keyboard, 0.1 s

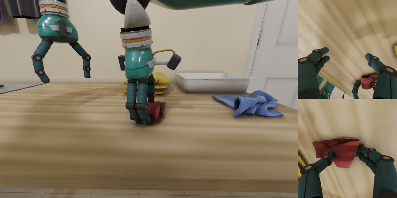R -5 118 305, 11 96 24, -28 26 -92, 59, tips 0 -38 145, 12 38 147, -12 38 147. L -236 43 376, 1 100 0, 69 -1 72, 91, tips 0 54 146, 12 -54 147, -12 -54 147. Base. Head 0 17. Camera 926, 0 30 96, 100 0 0

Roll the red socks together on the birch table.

R> w1 x4 thumb 0 1 0 index 0 -2 0
